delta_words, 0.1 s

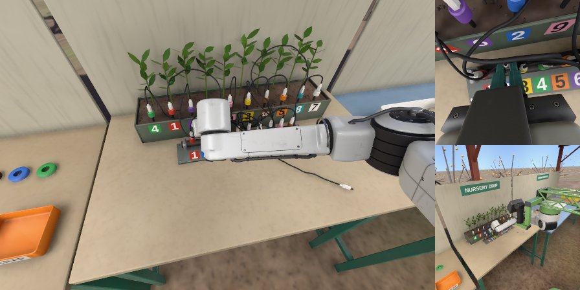R -34 460 443, -12 82 57, 98 0 20, 11. Base. Head -12 50. Camera 537, 0 77 64, 100 0 0

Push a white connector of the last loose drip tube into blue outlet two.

R up 7 near 7 tipaway 0 close 11 B500500500
